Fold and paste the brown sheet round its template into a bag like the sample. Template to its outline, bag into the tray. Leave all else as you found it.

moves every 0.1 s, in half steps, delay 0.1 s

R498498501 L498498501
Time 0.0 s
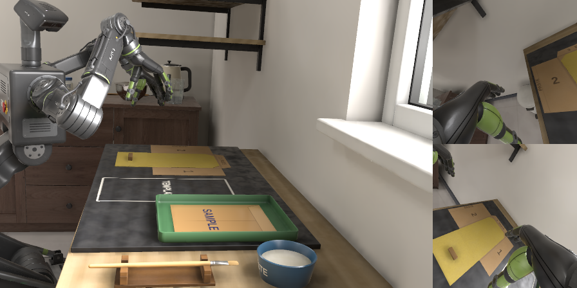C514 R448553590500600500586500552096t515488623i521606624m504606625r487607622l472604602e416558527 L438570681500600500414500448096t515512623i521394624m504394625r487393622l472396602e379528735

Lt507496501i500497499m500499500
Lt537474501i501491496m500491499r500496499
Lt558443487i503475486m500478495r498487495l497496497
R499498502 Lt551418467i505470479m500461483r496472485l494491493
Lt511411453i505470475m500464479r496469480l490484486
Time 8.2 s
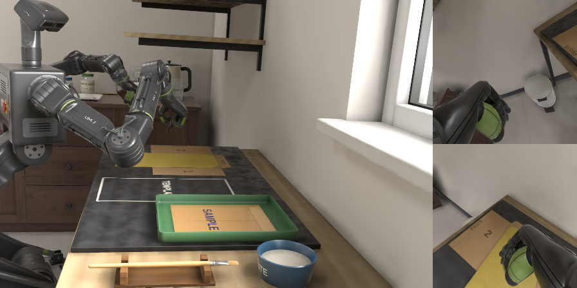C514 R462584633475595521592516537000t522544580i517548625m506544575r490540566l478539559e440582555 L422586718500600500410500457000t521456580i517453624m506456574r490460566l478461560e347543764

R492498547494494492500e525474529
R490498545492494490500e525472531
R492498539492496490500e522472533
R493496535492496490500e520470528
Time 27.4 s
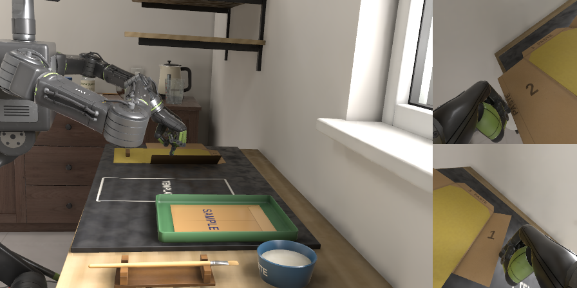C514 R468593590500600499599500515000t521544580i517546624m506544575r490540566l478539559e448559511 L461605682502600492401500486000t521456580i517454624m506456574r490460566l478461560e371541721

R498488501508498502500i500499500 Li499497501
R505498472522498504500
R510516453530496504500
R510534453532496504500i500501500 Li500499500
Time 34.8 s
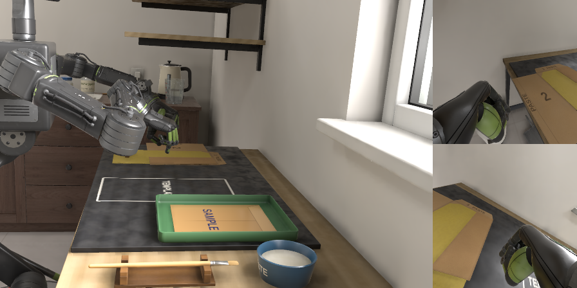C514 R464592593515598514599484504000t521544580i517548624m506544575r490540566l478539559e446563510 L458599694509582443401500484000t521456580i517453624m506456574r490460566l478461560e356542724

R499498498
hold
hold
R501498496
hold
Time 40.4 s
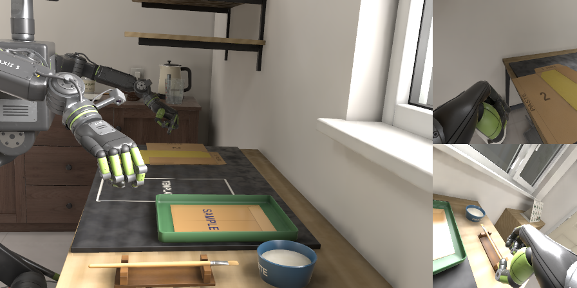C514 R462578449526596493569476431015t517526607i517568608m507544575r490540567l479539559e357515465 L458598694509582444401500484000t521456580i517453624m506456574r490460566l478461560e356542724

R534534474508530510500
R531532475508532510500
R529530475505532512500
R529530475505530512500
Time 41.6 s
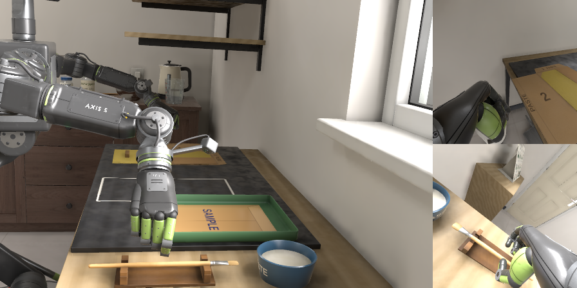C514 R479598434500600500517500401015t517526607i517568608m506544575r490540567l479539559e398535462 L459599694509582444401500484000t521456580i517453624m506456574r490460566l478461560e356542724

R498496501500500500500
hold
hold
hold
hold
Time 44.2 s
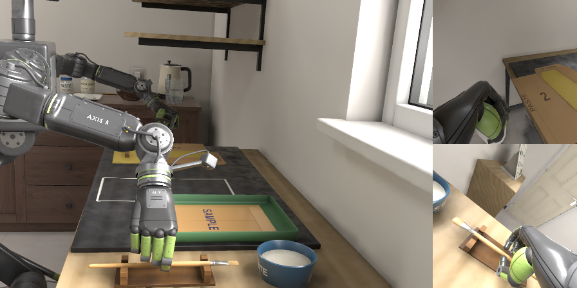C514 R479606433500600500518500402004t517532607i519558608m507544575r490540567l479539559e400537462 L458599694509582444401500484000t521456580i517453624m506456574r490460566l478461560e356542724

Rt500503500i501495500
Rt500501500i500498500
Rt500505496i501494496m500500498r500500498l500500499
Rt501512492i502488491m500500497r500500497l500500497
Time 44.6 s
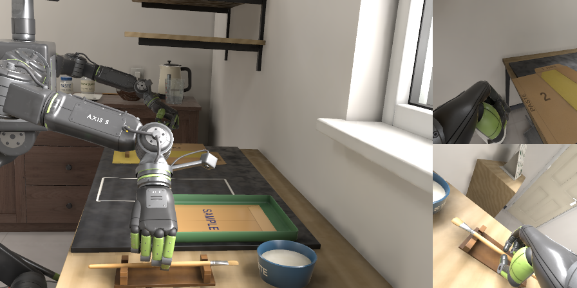C514 R479606433500600500518500402000t518535607i519554609m507544575r490540567l479539559e400537462 L458599694509582444401500484000t521456580i517453624m506456574r490460566l478461560e356542724

Rt502518488i504484487m500500497l501500497
Ri503484489m500500497r500500497
Rt502519488i503483489m500500497r500500497l501501498
Rt502520487m500500497l500500498
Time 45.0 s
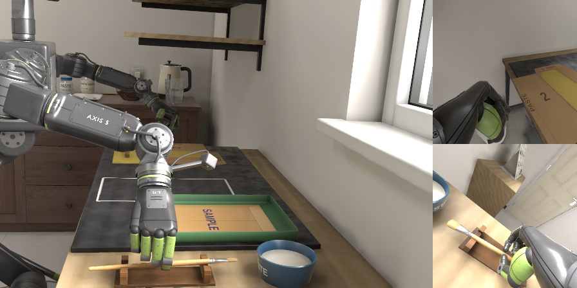C514 R479606433500600500518500402000t518534607i520553606m507544571r490540563l479539556e400537462 L458599694509582444401500484000t521456580i517453624m506456574r490460566l478461560e356542724

Ri503487493m500500497r500500497l500500498
Rt502518489i503488493m500500497r500500497l500500498
Rt502518489i503487492m500500497l500501498
R498500499m500500497r500501497l500501498
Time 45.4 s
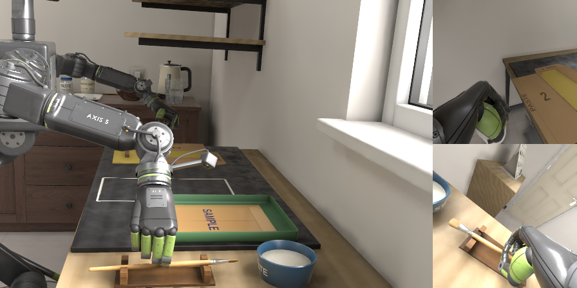C514 R479605433500600500518500402000t518539605i520548605m507544568r490540560l479539554e400537462 L458599694509582444401500484000t521456580i517453624m506456574r490460566l478461560e356542724

Rt502517490m500500497l500501498
hold
Rt502514493i503489493m500501498r499501499l500501499
Rt501511495i502491495m500501500r499502500l500501500
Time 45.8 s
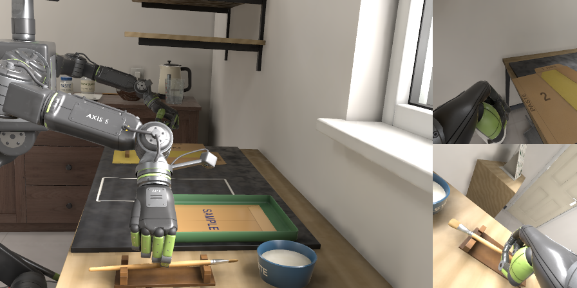C514 R479605433500600500518500402000t518540605i520548606m507544564r490541557l478541552e399537462 L458599694509582444401500484000t521456580i517453624m506456574r490460566l478461560e356542724

Rt501509496i502493496m500500501l500500501
Rt500504498i500499498m500499503r500500502
Rt500494500i499510501m500497504r500499504l501498505
Rt500488501i498518502m499500505r500498507l500499504
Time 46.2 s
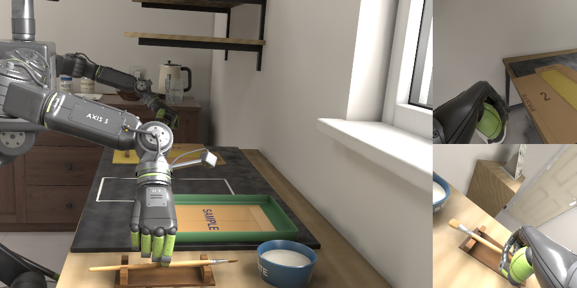C514 R479605433500600500518500402000t518539606i520549606m507544564r490542557l478541552e399537462 L458599694509582444401500484000t521456580i517453624m506456574r490460566l478461560e356542724

Rt500489501i498517502m499500505l501498506
Rt500491502i498513502r500499505
Rt500496500i499505500m500500505r500500502
Ri500501500r500500501l500500501
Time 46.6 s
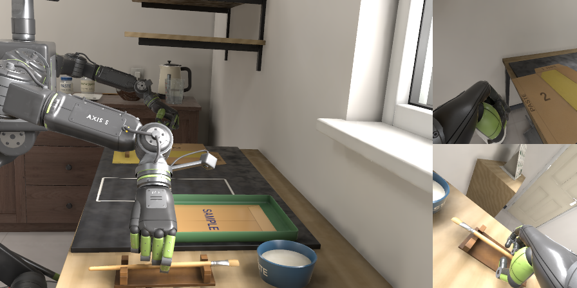C514 R479606433500600500518500402012t517528607i518567608m506543570r490540565l479539558e399537462 L458599694509582444401500484000t521456580i517453624m506456574r490460566l478461560e356542724

hold
Ri500499500
hold
hold
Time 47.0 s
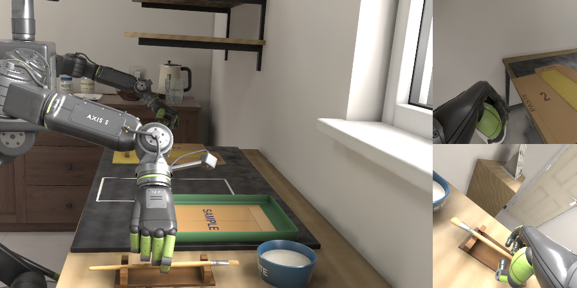C514 R479606433500600500518500402015t518526606i517568608m506543574r490540566l479539559e400537462 L458599694509582444401500484000t521456580i517453624m506456574r490460566l478461560e356542724

hold
R503502497500496500500
R506506493498492499500t500505500i501495500
hold
R500500500500496500500i500495500
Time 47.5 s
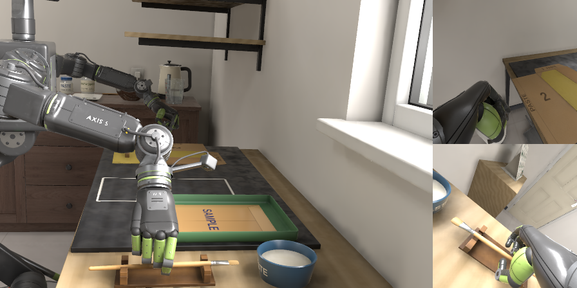C514 R480606432500600500520500402015t518526606i517568608m506543574r490540566l478539559e400537462 L458599694509582444401500484000t521456580i517453624m506456574r490460566l478461560e356542724

Rt500502500i500495500
R498496499500500500500i500495500
Rt500502500i501495500
Rt500503500i501495500
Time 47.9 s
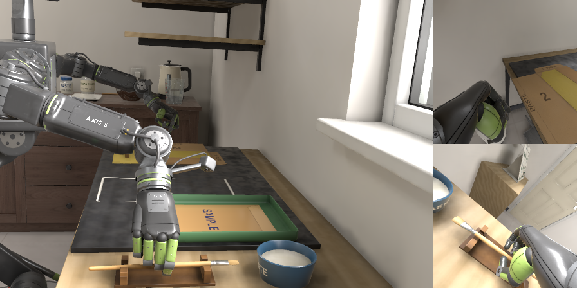C514 R480607432500600500522500402006t518531606i518561608m506543574r490540566l478539559e400537462 L458599694509582444401500484000t521456580i517453624m506456574r490460566l478461560e356542724

R499498502t500504500i501495500
Rt500504500i500495500
Ri500497500
Rt501505497i501494496m500500499r500500499
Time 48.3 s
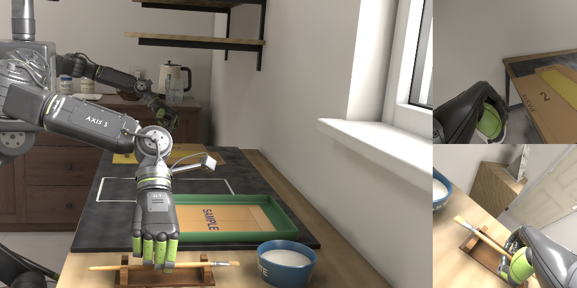C514 R480607432500600500522500402000t517534607i519555608m506543574r490540566l478539559e400537462 L458599694509582444401500484000t521456580i517453624m506456574r490460566l478461560e356542724

Rt502511493i503488492m500500497r500500497l501501498
Rt502516489i504484488
Rm500500497r500500497l501501497
Rt502517490i504483488m500500497r500500497
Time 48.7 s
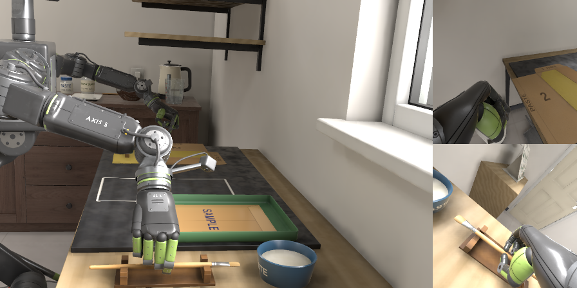C514 R480607432500600500522500402000t518536605i519554608m506543571r490540563l479539558e400537462 L458599694509582444401500484000t521456580i517453624m506456574r490460566l478461560e356542724

Rm500500497l500500498
Rm500500497r500500497l500500498
Ri504482488m500500497l500500498
hold
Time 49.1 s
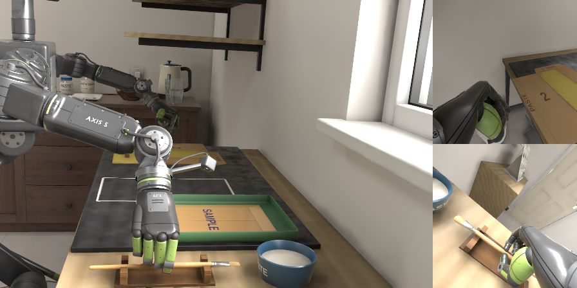C514 R480607432500600500522500402000t518537605i519554608m506543568r490540561l479540555e400537462 L458599694509582444401500484000t521456580i517453624m506456574r490460566l478461560e356542724

Rm500500497r500501497l500501498
hold
hold
R499468502488500497500i504482487m500501498r500501499l500501498
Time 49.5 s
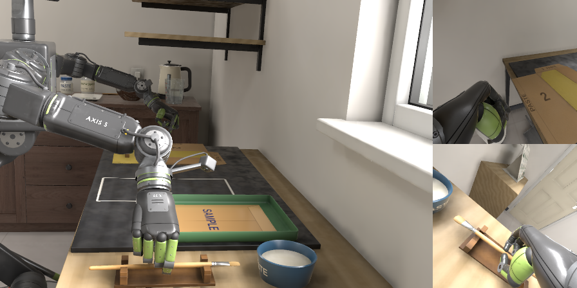C514 R480607432500600500522500402000t518536606i519554608m506543565r490541557l478541553e400537462 L458599694509582444401500484000t521456580i517453624m506456574r490460566l478461560e356542724

R503442505474498495500
R507442506469494500500
R514456504469488506500t501516490m500501500r500501499
R518464501471482509500
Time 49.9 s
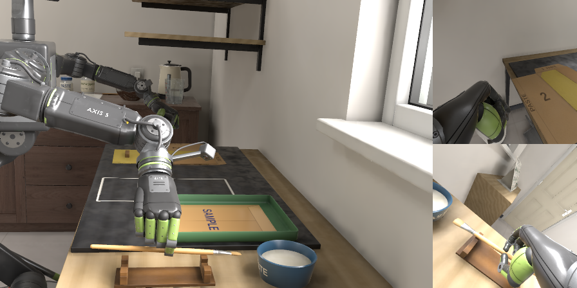C514 R481598432502599485524485404000t518536606i519554608m506544563r490542557l478542551e398536462 L458599694509582444401500484000t521456580i517453624m506456574r490460566l478461560e356542724

R520468501470480511500
R521470499470480511500
R521470499470480511500
R521470499470478511500
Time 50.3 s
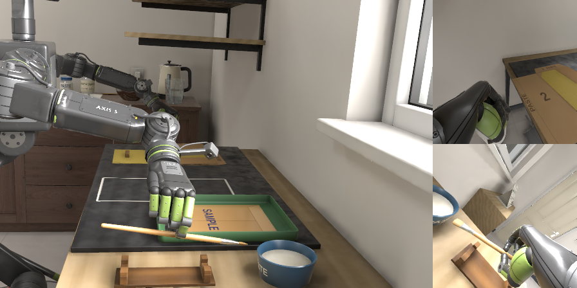C514 R485591431498593463539467414000t518536606i519554608m506545563r490542556l478542551e400537463 L458599694509582444401500484000t521456580i517453624m506456574r490460566l478461560e356542724

R521470499470478511500
R519470497468480510500
R519470499468480510500
R519472499470480511500
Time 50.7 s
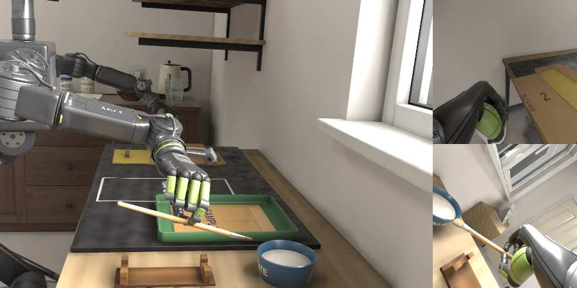C514 R490584429499582443554453431000t518536606i519554608m506545563r490542556l478542551e402538463 L458599694509582444401500484000t521456580i517453624m506456574r490460566l478461560e356542724

R521474499470480511500
R523474500470478513500
R525476500472478513500
R532476502474480514500
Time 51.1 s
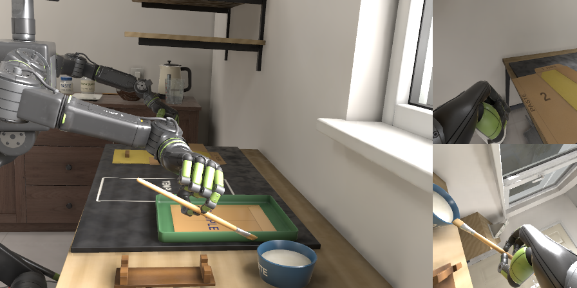C514 R495578428502567426568445452000t518536606i519554608m506545563r490542556l478542551e402539463 L458599694509582444401500484000t521456580i517453624m506456574r490460566l478461560e356542724

R538474504473478516500t501516491i504482486r499501500
R543474503475478518500
R544478505475478518500
R546480506475478518500
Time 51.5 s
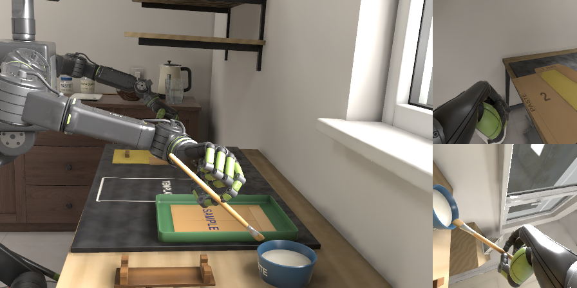C514 R503573428508552415581446475000t518536606i519554608m506545563r490543556l478542551e405541464 L458599694509582444401500484000t521456580i517453624m506456574r490460566l478461560e356542724

R542480505475478518500
R540480506477478519500
R538486506475478518500
R534500511475478518500
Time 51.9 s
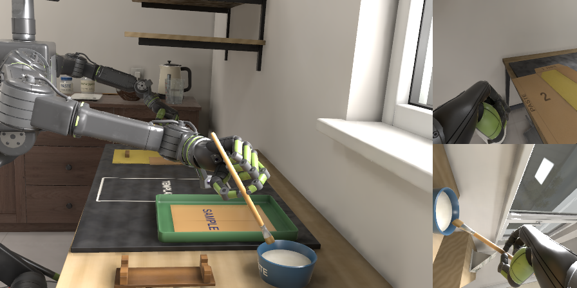C514 R512569429515539409589454495000t518536606i519554608m506545563r489543556l478542551e408543466 L458599694509582444401500484000t521456580i517453624m506456574r490460566l478461560e356542724

R529514514477480519500e513502505
R516510510487488511500
R505500503495496503500
hold
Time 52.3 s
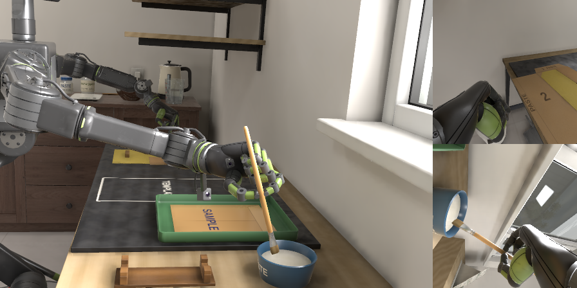C514 R520569431525525406593468516000t518536606i519554608m506545563r489543556l478542551e411544467 L458599694509582444401500484000t521456580i517453624m506456574r490460566l478461560e356542724

hold
hold
hold
R510504501t501516492i504481485
R520512501
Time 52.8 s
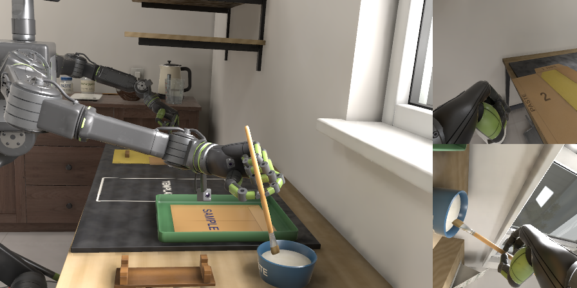C514 R521570431525525406593468517000t518536606i519554608m506545563r489543556l478542551e411544467 L458599694509582444401500484000t521456580i517453624m506456574r490460566l478461560e356542724

R516514502
R506510502
hold
hold
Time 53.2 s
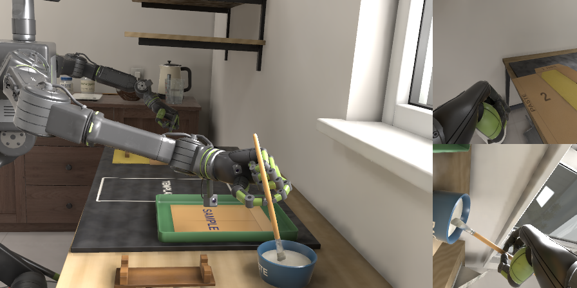C514 R524572431525524406593468516000t518536606i519554608m506545563r489543556l478542551e414546469 L459599694509582444401500484000t521456580i517453624m506456574r490460566l478461560e356542724

hold
hold
R499476502
R498452508500498500500
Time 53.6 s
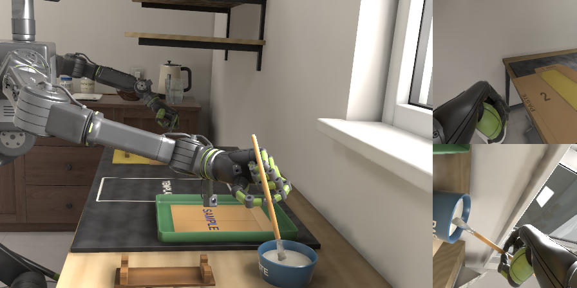C514 R524572431525525406593468517000t518536606i519554608m506545563r489543556l478542551e415546469 L458599694509582444401500484000t521456580i517453624m506456574r490460566l478461560e356542724

R494446538498492499500
R491454574496484501500
R489474598495478503500
R487488604495476503500
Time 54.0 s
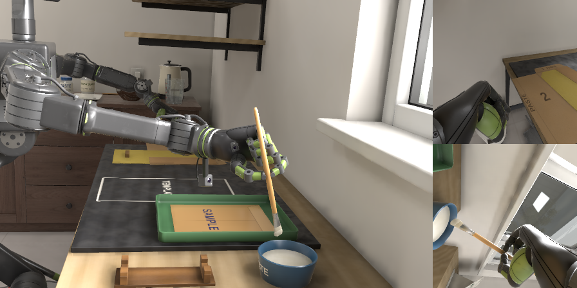C514 R523562442533523408592469525000t518536606i519554608m506545563r489543556l478542551e411543467 L458599694509582444401500484000t521456580i517453624m506456574r490460566l478461560e356542724

R489496607496474501500
R488496609496474501500
R486496608495476503500
R487498606493476502500
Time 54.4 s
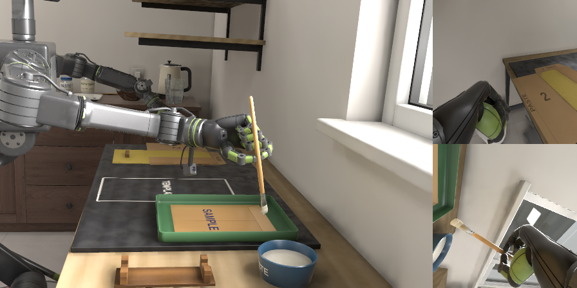C514 R521562466549521416586472543000t518536606i519554608m506545563r489543556l478542551e407541465 L458599694509582444401500484000t521456580i517453624m506456574r490460566l478461560e356542724

R486498608493476502500
R484498608495474503500
R483496605496474501500
R481496605496476501500
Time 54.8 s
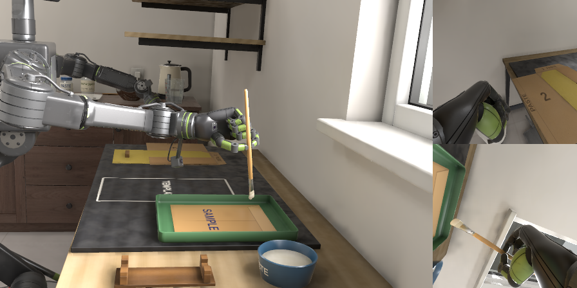C514 R518561490564518425576475560000t518536606i519554608m506545563r489543556l478542551e408542466 L458599694509582444401500484000t521456580i517453624m506456574r490460566l478461560e356542724

R479498606495476503500e520502509
R477498606495476503500
R477496604495476503500
R475500603495476503500
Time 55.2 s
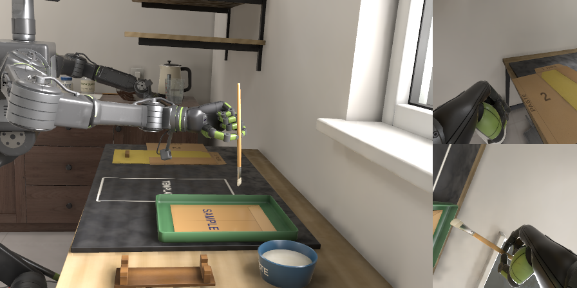C514 R514561513576516437565479573000t518536606i519554608m506545563r489543556l478542551e412543467 L458599694509582444401500484000t521456580i517453624m506456574r490460566l478461560e356542724

R475498605496476501500t501515492i505481484
R473498603496476501500
R473498604495474503500
R471498602495476503500
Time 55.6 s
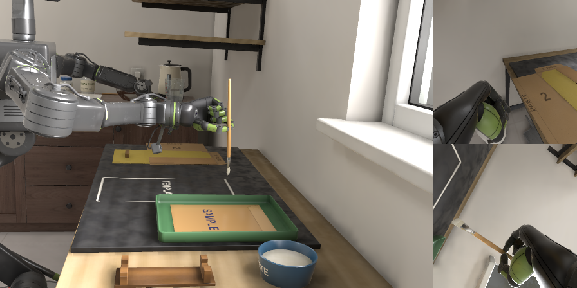C514 R509561536586515452551483585000t518536606i519554608m506545563r489543556l478542551e418547471 L458599694509582444401500484000t521456580i517453624m506456574r490460566l478461560e356542724

R469496602496476501500e541512533
R467498603495476503500e543508534
R465498602495476503500
R464500600496476501500
